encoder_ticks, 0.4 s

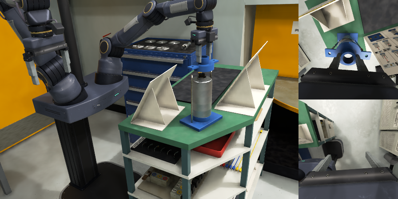R joints 11 -3 -5 90 -20 87 -16, 344 -402 1217, 0 0 -100, 0 -100 0, 110. L joints -8 57 24 32 -39 100 -4, 635 128 1151, -1 0 -100, 38 92 0, 46. Torso joints 588. Base. Camera 1024 -864 1453, -52 75 -42, 84 54 -7
2177,2011,1992,3077,1826,3038,1864,110,1957,2700,2323,2414,1604,3184,2002,46,588,0,0,2048

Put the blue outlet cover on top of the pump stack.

2177,2011,1991,3078,1826,3038,1863,110,1933,2734,2311,2350,1603,3202,2045,36,588,0,0,2048
